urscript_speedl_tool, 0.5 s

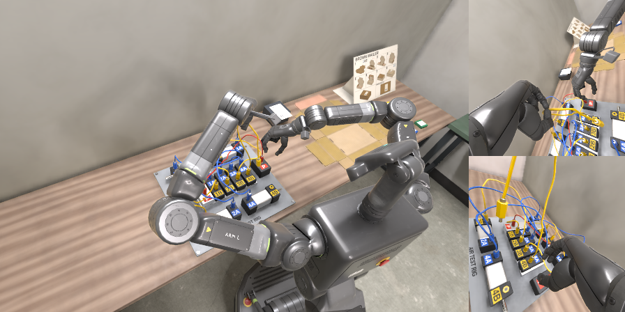R 235 833 746, -11 98 -17, -94 -5 34, 30, tips 15 24 125, 24 69 125, 6 70 125, -10 40 66, -21 39 59. L 101 622 668, 5 98 19, -28 19 -94, 0, tips 18 -38 107, 19 -52 108, 6 -45 63, -10 -43 56, -22 -42 51. Base. Camera 1863, 7 76 64, 100 -10 0

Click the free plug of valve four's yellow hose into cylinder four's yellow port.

speedl(in_tool([0.055, -0.029, -0.078, 0.22, 0.15, 0.62]), a=5) # right
rq_move(174) # right
set_thumb([0.000, 0.000, 0.000]) # right
set_index([0.000, 0.000, 0.000]) # right
set_middle([0.000, 0.000, 0.000]) # right
set_ring([0.000, 0.000, 0.000]) # right
set_little([0.000, 0.000, 0.000]) # right
speedl(in_tool([-0.002, 0.001, 0.000, 0.00, 0.00, 0.00]), a=5) # left
rq_move(255) # left
set_thumb([0.000, 0.000, 0.000]) # left
set_index([0.000, 0.000, 0.000]) # left
set_middle([0.000, 0.000, 0.000]) # left
set_ring([0.000, 0.000, 0.000]) # left
set_little([0.000, 0.000, 0.000]) # left
set_base([0.000, 0.000, 0.000])
